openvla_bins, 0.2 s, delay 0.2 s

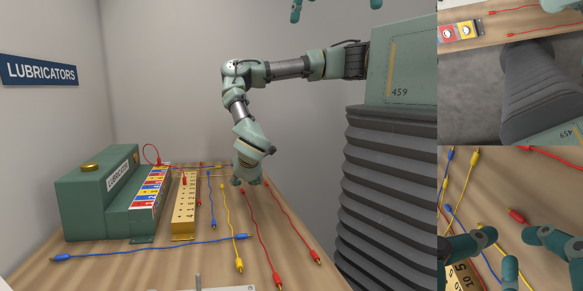R 87 110 835, 1 48 88, 3 88 -48, 28, tips 0 -22 147, 19 11 146, -19 11 147. L 191 -249 443, 3 97 23, -41 -20 89, 142, tips 0 82 147, 71 -41 147, -71 -41 147. Base. Camera 384, -3 -97 -23

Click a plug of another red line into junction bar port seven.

128 128 128 128 128 127 51 128 128 128 128 128 128 128 128 128 128 128 128 128 128 128 255 128 128 128 128 128 128 128 128 128 128 128 128
